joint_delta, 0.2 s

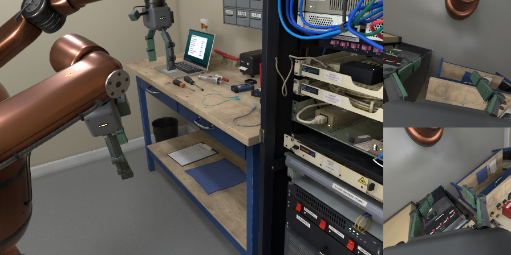R joints -47 99 69 107 -58 83 -146, 412 -401 1127, 26 33 -91, 23 89 39, 89. L joints 133 16 -105 38 139 -99 45, 669 -50 1216, 0 0 -100, 0 100 0, 138. Torso joints 344. Camera 245 -1092 1498, 40 82 -41, 88 -47 -7

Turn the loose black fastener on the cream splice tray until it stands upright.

R494481426491541347490486
